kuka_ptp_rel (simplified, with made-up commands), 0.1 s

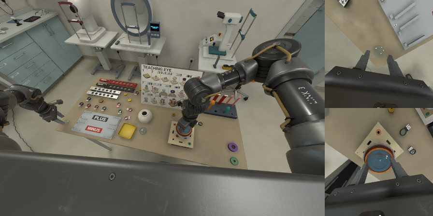R joints 91 11 -116 121 -67 -12 149, 379 -105 999, 0 0 -100, 75 -66 0, 64. L joints 72 61 -125 40 -46 29 28, 415 734 899, 0 0 -100, -84 -55 0, 50. Torso joints 898. Base. Camera 120 5 1581, 54 4 -84, 7 -100 0

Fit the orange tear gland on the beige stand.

R: PTP_REL {A1 1.03, A2 1.28, A3 0.44, A4 0.10, A5 -0.14, A6 1.19, A7 -1.14}
L: PTP_REL {A1 0.10, A2 0.04, A3 0.02, A4 0.18, A5 -0.08, A6 -0.16, A7 0.02}
